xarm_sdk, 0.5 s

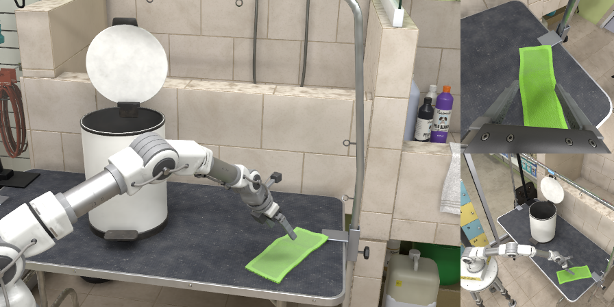R 800 81 83, 59 6 -80, 10 -99 0, 76. Camera -138 -988 906, 53 75 -39, 82 -57 2
arm.set_servo_cartesian([799.6, 80.6, 82.7, -179.8, -36.7, 5.8])
arm.set_gripper_position(811)

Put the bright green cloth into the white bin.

arm.set_servo_cartesian([803.6, 70.8, 75.1, -180.1, -36.7, 5.3])
